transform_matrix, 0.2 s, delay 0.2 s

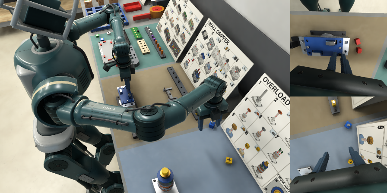R 568 -282 108, 0 -1 -100, 100 0 0, 63. L 313 85 90, 1 -1 -100, 19 98 0, 14. Base. Camera 200 -889 938, 14 71 -69, 96 -26 -7
right matrix: 0.000 1.000 0.001 0.568 1.000 0.000 -0.007 -0.282 -0.007 0.001 -1.000 0.108; gripper: 0.063
left matrix: -0.981 0.194 0.010 0.313 0.194 0.981 -0.006 0.085 -0.011 -0.004 -1.000 0.090; gripper: 0.014
base: 0.000 0.000 0.000

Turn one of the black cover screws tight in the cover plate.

right matrix: 0.000 1.000 0.001 0.568 1.000 0.000 -0.006 -0.282 -0.006 0.001 -1.000 0.108
left matrix: -0.708 -0.706 0.006 0.311 -0.706 0.708 -0.015 0.084 0.006 -0.014 -1.000 0.090; gripper: 0.013
